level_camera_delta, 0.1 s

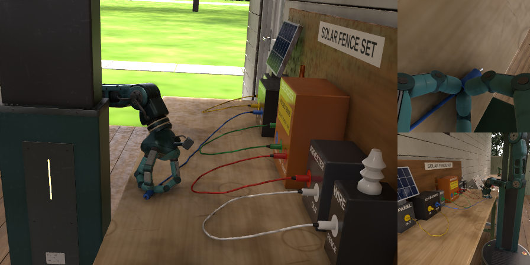R -94 461 915, -15 79 -60, -94 -31 -17, 7, tips 0 -12 136, 9 5 134, -11 6 135. Base. Camera 469, 1 32 95, 100 -5 0

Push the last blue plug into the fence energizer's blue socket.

R499491500500500500493t500503498i500499501m503499498 B500500500
